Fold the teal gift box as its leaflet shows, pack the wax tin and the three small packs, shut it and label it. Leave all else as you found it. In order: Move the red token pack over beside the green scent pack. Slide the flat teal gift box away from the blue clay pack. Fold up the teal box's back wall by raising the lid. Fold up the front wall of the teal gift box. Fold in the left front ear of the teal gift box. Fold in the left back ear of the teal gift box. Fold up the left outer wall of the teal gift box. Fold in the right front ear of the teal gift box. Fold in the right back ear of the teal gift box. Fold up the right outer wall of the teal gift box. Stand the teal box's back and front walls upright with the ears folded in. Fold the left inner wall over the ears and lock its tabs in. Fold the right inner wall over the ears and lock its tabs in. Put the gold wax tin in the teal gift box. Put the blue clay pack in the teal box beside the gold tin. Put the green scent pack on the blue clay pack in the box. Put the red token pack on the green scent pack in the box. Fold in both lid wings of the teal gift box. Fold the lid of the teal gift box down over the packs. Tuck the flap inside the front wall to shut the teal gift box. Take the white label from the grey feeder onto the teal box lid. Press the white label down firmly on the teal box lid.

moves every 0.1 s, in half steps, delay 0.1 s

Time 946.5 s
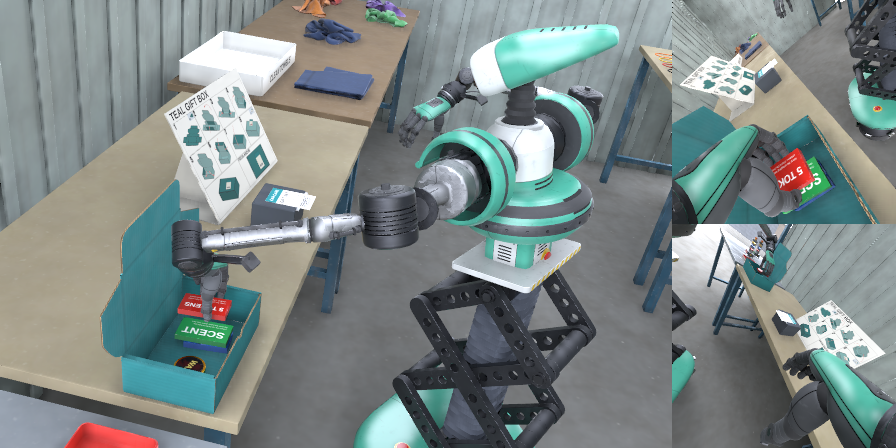C531 R584688692486599490418483445086t515496625i521597626m504597626r488598621l473598606e690647695 L466701503500600502487502401046t515487624i521427625m504427625r488427622l472410609e539637489

L499500502
hold
L501500503
hold
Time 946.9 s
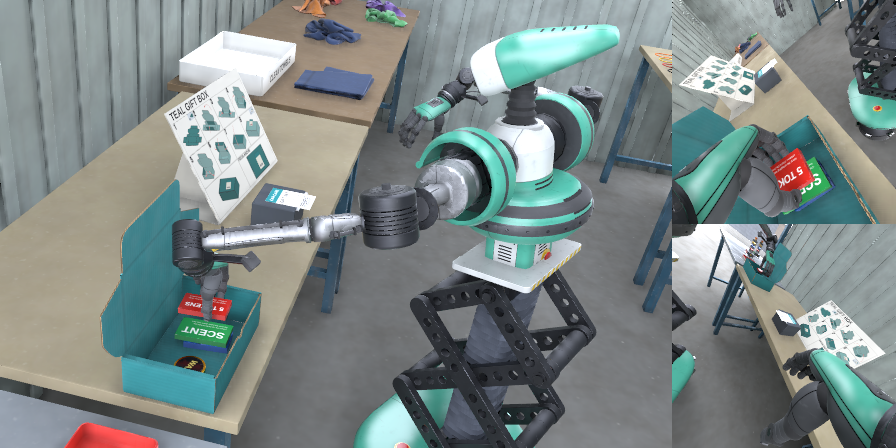C531 R584688692486599490418483445086t515496625i521597626m504597626r488598621l473598606e690648695 L466701503500600502487502401046t515487624i521427625m504427625r488427622l472410609e539637489

hold
hold
L497532501
L496564500500502500500
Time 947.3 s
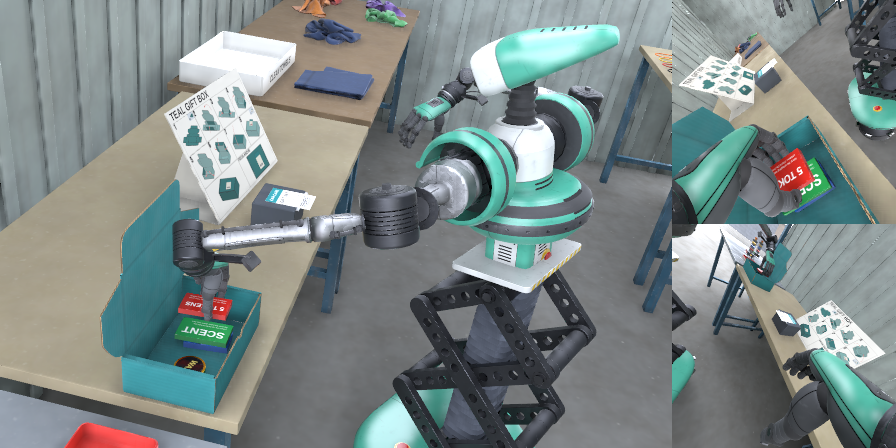C531 R584688692486599490418483445086t515496625i521597626m504597626r488598621l473598606e690647695 L466703503500600502487502401046t515487624i521427625m504427625r488427622l472410609e538638489

L496568500
L498546499
L501522498
hold
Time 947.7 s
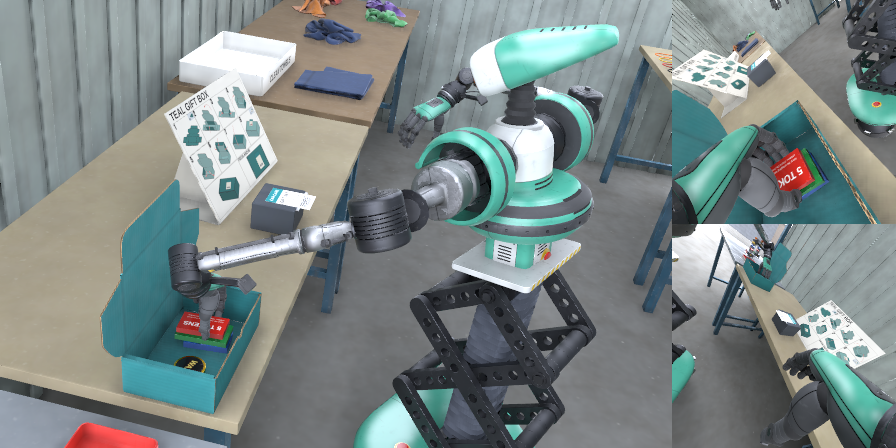C531 R584688692486599490418483445086t515496625i521597626m504597626r488598621l473598606e690648695 L465713503501600502486502401046t515487624i521427625m504427625r488427622l472410609e535641491

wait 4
Lt501486499
hold
hold
Lt500493499i500504499m500503499r500501500
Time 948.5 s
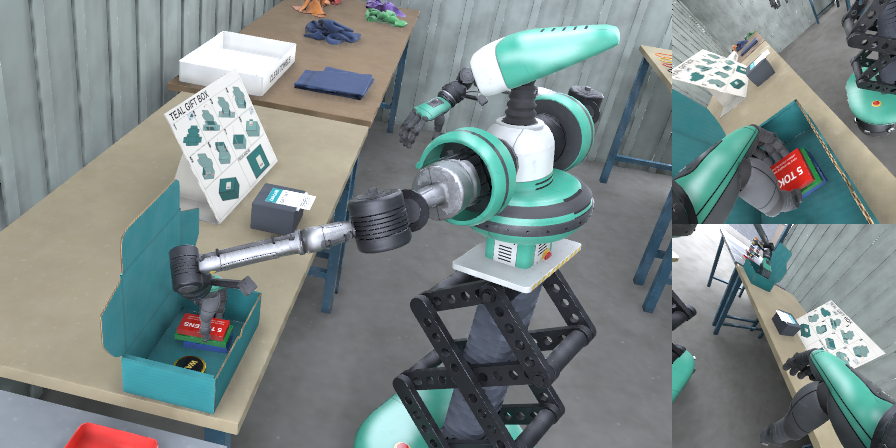C531 R584688692486599490418483445086t515496625i521597626m504597626r488598621l473598606e690648695 L465714503500600502486502401046t516487624i521427625m504427625r488427622l472410609e535641491

Lt499500500i500501500m500501500r500499500
Lt500501500i500499500m500499500l500499500
Lt500501500i500498500m500498500r500498500l500498499
Lt500501500i500497500m500497500r500497500l500497499
Lt500502500i500497500m500497500r500497500l500496499
Lt500507500i500489500m500489500r500488500l500493497
Lt500512500i500484500m500484500r500485500l500492497
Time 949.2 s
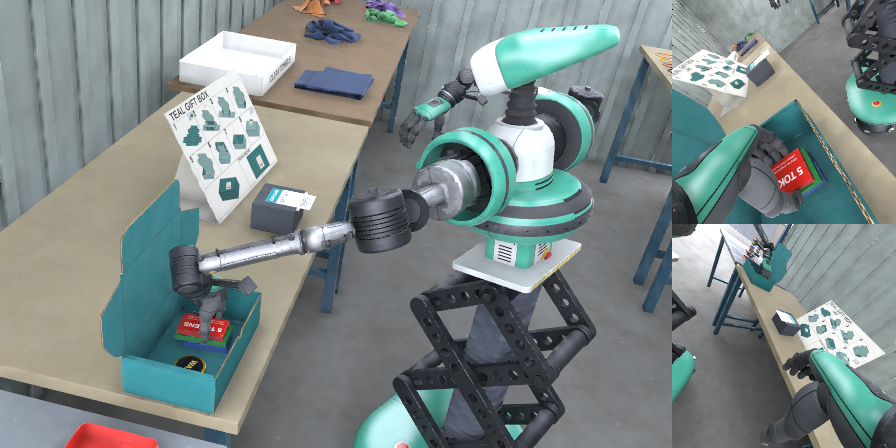C531 R584688692486599490418483445086t515496625i521597626m504597626r488598621l473598606e690648695 L465714503500600502486502401053t515491624i521423625m504423625r488423622l473408608e535641491

Lt500516500i500481500m500481500r500483500l499488494
Lt500510500r500487500
Lt500503500
Lt500498500l500499499
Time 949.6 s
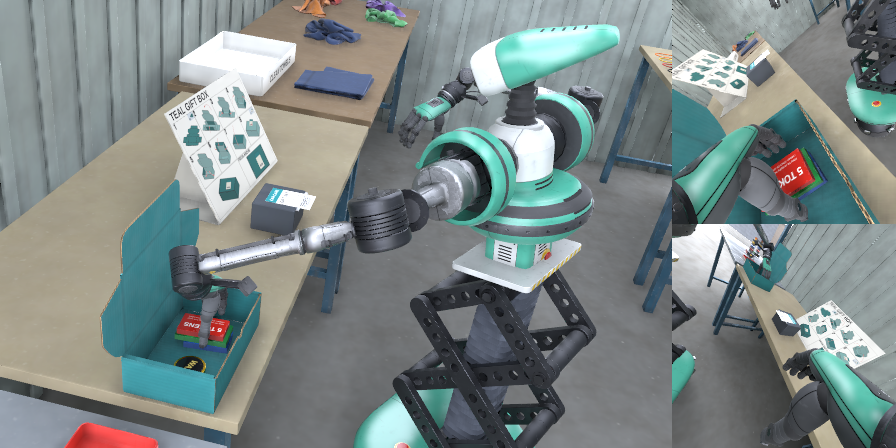C531 R584688692486599490418483445086t515496625i521597626m504597626r488598621l473598606e690648695 L465714503500600502486502401088t515506625i521403626m504404625r488404622l472397603e535641491

Ll500501501
Ll500503502
hold
Ll500503502
